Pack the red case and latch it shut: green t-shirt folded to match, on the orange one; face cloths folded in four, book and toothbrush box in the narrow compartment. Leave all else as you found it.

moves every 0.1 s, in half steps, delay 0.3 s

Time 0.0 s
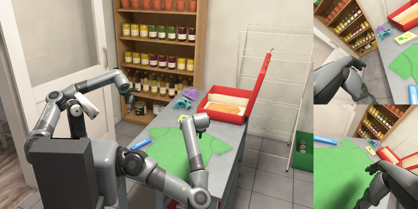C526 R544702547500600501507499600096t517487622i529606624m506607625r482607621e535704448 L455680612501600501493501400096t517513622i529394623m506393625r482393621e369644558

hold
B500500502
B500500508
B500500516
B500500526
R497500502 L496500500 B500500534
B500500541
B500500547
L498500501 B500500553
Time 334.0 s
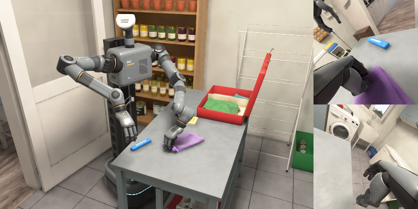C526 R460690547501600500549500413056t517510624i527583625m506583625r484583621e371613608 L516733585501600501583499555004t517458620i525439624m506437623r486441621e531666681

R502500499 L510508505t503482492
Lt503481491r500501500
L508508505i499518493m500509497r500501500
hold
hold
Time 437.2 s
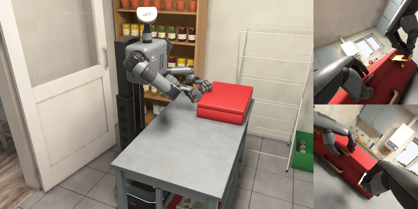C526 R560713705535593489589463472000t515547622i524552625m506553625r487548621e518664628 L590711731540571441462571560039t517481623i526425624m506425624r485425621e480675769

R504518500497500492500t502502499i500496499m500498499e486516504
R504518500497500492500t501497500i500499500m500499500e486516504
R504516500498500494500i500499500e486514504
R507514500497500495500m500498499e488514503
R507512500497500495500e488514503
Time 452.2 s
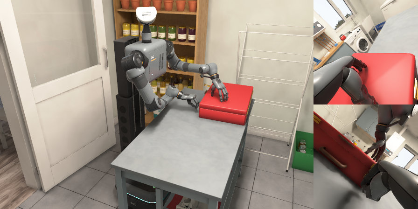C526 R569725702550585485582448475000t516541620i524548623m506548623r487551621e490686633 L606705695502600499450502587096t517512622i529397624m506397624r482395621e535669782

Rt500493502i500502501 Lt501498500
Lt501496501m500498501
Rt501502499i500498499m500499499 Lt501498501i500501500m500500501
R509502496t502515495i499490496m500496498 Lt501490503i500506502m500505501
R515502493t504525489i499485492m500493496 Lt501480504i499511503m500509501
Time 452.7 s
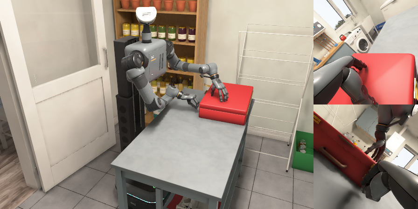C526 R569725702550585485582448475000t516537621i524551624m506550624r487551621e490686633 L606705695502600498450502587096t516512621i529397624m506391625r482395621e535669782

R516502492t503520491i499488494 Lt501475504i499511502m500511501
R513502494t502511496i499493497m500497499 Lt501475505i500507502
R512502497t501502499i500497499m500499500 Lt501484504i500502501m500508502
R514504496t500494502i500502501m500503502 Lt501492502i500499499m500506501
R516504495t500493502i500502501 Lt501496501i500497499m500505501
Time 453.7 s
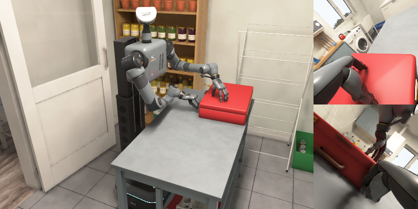C526 R571725701550585485582448475000t516535622i524549624m506545622r487551621e491686633 L606705694501600500450500587093t516507624i528403626m506393623r482395621e536669781

R516504492t502524490i499490494m500500501 Li501495498
R516506492t501515494i500495497m500503502 L499538506t501503499
R519506492t500506498i500499500m500506503 Li500498499
R521506491t499498501i500504502m500508504 Lt501503499i500498500
R522506490t499496501i500506503m500509505
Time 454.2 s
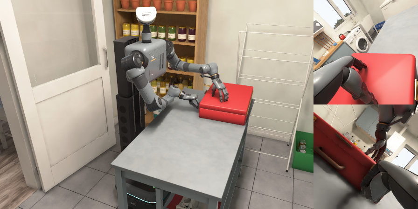C526 R572725701550585485582448475000t516537620i523546622m506542620r487551621e491686633 L606705694501600500450501587095t516507624i529399625m506392623r482395621e536669782

Ri501506502
R522506490t500499500 L497540507t501504499
R522506490
R524506489 Lm500504501
R526506488
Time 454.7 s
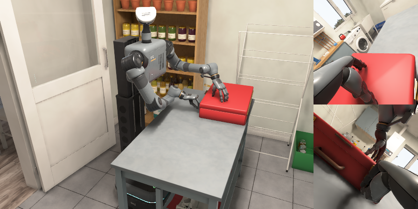C526 R573725700550585485581448475000t516533622i523545623m506542620r487551621e491686633 L606705694501600500450501587096t516506624i529396624m506391623r482395621e536669781

Ri500506503
hold
hold
hold
Re510494493
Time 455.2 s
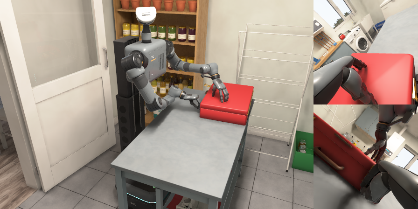C526 R574725700550585485581447475000t516532622i523545622m506541620r487551621e491685633 L606705694501600500450500587096t514506624i529396624m506390623r482395621e537669781

Re520488490
Ri500506502e529484486
Re533482485
R513506494500502504500
R503504498500502507500t499501500i500505502
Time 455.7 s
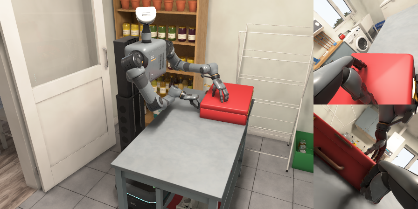C526 R574725700550585485581447475000t516532622i523544622m506541620r487551621e493685632 L606705694501600501450500587096t514506624i529396624m506390623r482395621e537669781

R497504502500502507500e500500500
R491504504502502506500t499502499i500503501m500507503
R490502507503502508500t501514496i500494498m500502501
R488502508504502509500t503524491i499487494m500496498
R488500510504502509500t504525490i499486493m500494497
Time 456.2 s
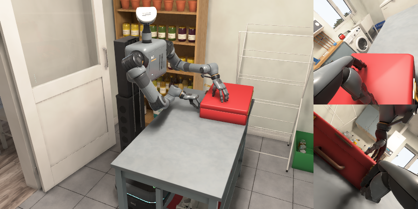C526 R572725700548586484582449474000t516533622i524548624m506545622r487551621e497683631 L606705694501600500450500587096t515507623i529396624m506391622r482395621e537669781

R488500508502502511500t503517493i499489495m500495498
R489500509503504512500t502508497i500494497m500498499
R490500511504504514500t501500499i500499499m500500499
R491500508505504516500t501492502i500502501m500502501
R493498507506504517500i500502501e504496502
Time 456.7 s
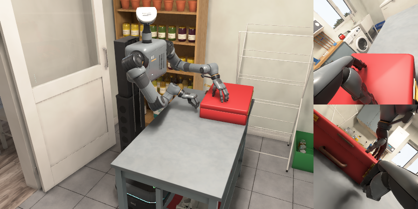C526 R568725702541590486585457471000t515541620i524547624m506549624r487551621e495684632 L606705694501600500450500587096t515508623i529396624m506391622r482395621e537669781

R495498508506504517500t500495501e518490498
R495500508508504519500t501506498i500496498m500498499e522488498
R496502505505502516500t502518493i499491495m500494496e515492497
Rt504526489i499488493m500492495
Rt503519492i499492495m500495497
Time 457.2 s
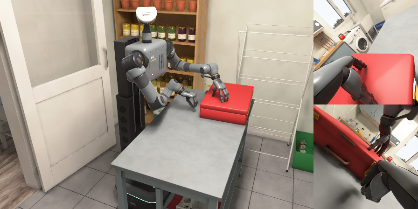C526 R564724704528596489589470466000t515534622i524548624m506551625r487551621e495684634 L606705694501600500450500587096t515508623i529396624m506391622r482395621e537669781

Rt503510496i500496497m500498499
Rt501500500i500500499m500500501
Rt500493502i500503501m500502501
R506502501
R507502500
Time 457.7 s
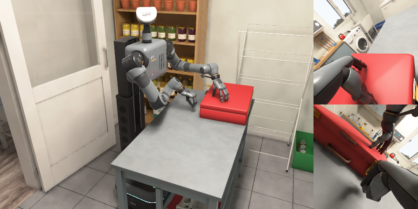C526 R563724705521597491591477465000t515541620i524548623m506549623r487551621e497682634 L606705694501600500450500587096t515508623i529396624m506391622r482395621e537669781

R507502500t501505499i500496499m500498499
Rt503518494i499489496m500495498
Rt504526489i499485493m500492496
Rt503518492i499489494m500495497
Rt502509496i500496498m500496498
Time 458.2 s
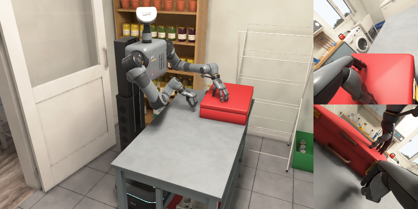C526 R563724705521597491591477465000t515535621i524550624m506550624r487551621e497682634 L606705694501600500450500587096t515508623i529396624m506391622r482395621e537669781

Rt516514495i501516504m500504502r500503501
Rt535525487i505550502m500538509r498519505
Rt542536476i508579484m500577499r495551502
Rt530539467i508573472m500586482r493573487
Rt507538465m500562474r493569472
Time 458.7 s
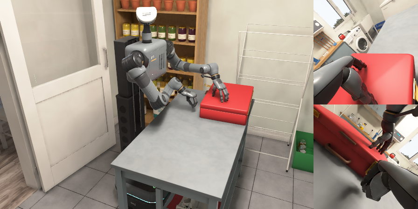C526 R563724705521597491591477465000t518542620i524552625m506549624r487552621e497682634 L606705694501600500450500587096t515508623i529396624m506391622r482395621e537669781

Rt498525477i503524480m500548475
Rt494513489m500528482r499512491
Rt500500501i498482510m500513491r500501499
Rt501489512i493432509m500468502r503469515 L493538504
R516500492t494477521i492409476m500424480r507420502
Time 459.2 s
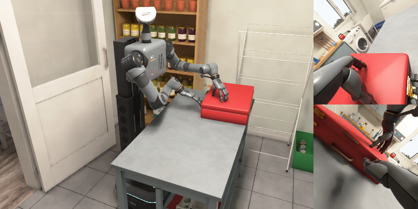C526 R561725706520598492591478465015t561597577i532634607m506623625r479634607e497683634 L606705695501600500450500587096t513508623i529395624m506388622r482395621e537669781

R509504496500500500500t480470523i495433449m500419449r508407462
R503502501t479479515i499474455m500453440r504439440 L491538508
Rt486487507m500489461
Rt494494502
Rt496497500m500500496r500501495
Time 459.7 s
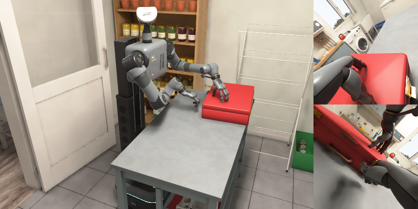C526 R564724704521597491590477464000t553579594i524545587m506551604r486555608e497682634 L607706694501600500450501587096t513510623i529396624m506390622r482395621e537669781

R504496500t498498500i500500498r500500498 L490534507
R504482502t498498501i500500498 L491520508
R504470502 L492504510
R504464502i500500498 L494490509t504501500
R501464502 L495480508
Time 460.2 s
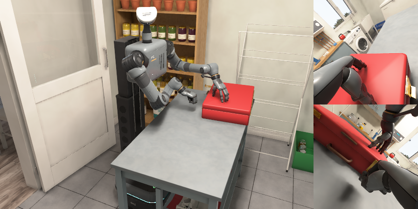C526 R564724705521597491590477464000t539565601i525542569m506540565r487538560e497682634 L607705694501600500450500587096t513509623i529396624m506389622r482395621e537669781

R501466502t499500500i500501498 L499474506t500502500
R501470502e512490500 L500476507
R503472501500498500500i500500498e518486495 L501482513500498500500
R507474500499496503500t499501499e523484492 L504486524500496500500
R512474500500496504500e530480488 L502488537500492500500
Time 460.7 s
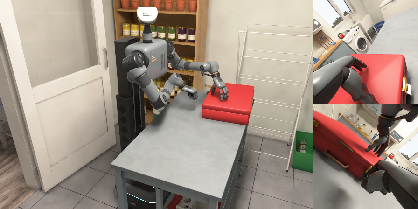C526 R564715705521597491591477464000t538563602i525542567m506540565r487537559e498682634 L606702696498600501450498587096t517510623i529396624m506395624r482395621e537667783

R516474499503494505500i500499499e535474484 L502488547500490500500
R519474497503492505500e536470479 L503488556500488500500
R523474495502490506500e536468479 L504490562499486498500
R526476495503490508500e536466479 L505492566499484498500
R527478497503490508500e536462479 L504492569499484498500
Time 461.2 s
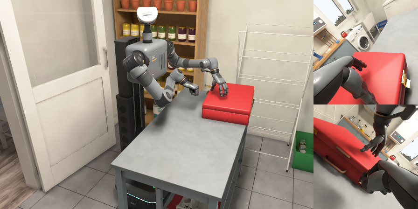C526 R567707705519598493592480467000t537563602i525543565m506540565r487537559e505677632 L606697704498600501446498584096t517511622i529396624m506395624r482395621e533665787

R528480496502490506500e535460480 L502494570497482499500
R530482495502490506500e532460479 L501496568497482499500
R530486495502490506500e530460480 L500496562499484498500
R531488497503492505500e530458483 L497498554499486498500
R531490497502492503500e529456486 L497498550500486500500
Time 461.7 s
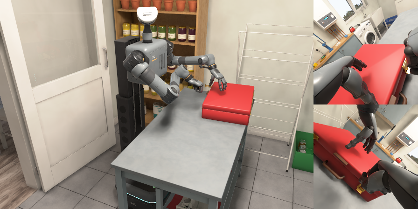C526 R573701705513599496596486476000t537563602i525542565m506540565r487537559e515667626 L607695722500600498434501575096t517511622i529396624m506395624r482395621e520662792

R531492497502492503500e527456487 L497500547498488501500
R532492498500494504500e523460492 L496500545497488499500
R535492499500494504500e516472499 L495500544496486500500
R538492499501492502500e510482501 L495500544496486500500
R539494498501492502500e508484502 L495502544496488500500
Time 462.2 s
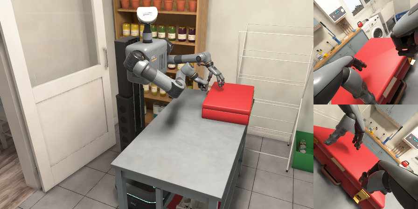C526 R581698704509600498598491483000t537563602i525542565m506540565r487537559e523656622 L606694737501600497425503566096t517511622i529396624m506395624r482395621e509662793

R539494498501494502500e514472503 L494502542494488502500
R542494499502494503500e519460504 L493502540493488504500
R545496499501494502500e522454505 L493504540493486504500
R546496501501494502500i500500499e521454510 L491504541492486503500
R548496500501494502500e519456514 L490504540492488503500
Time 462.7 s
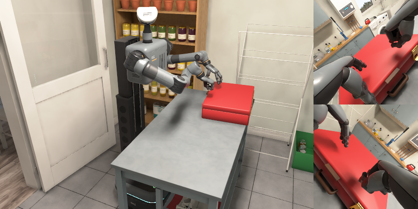C526 R591696704506600499599494489000t537563602i525542565m506540565r487537559e527649623 L604694748501600492417505556096t517511622i529396624m506395624r482395621e501661792

R549496499501494502500e516456518 L489504538492488503500
R549498499501494502500e514460522 L490508535492486503500
R545498499500494500500e511464521 L491508530494488502500
R526498500 L495504518497494502500
hold
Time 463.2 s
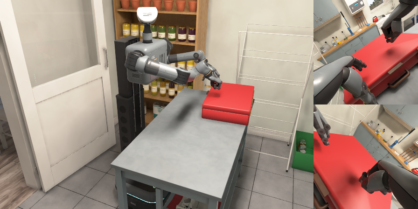C526 R604696704503600500600497495000t537563602i525543565m506540565r487537559e532637626 L602695759499599484411507545096t517511622i529396624m506395624r482395621e494662790

hold
L499500498
hold
hold
R498500501
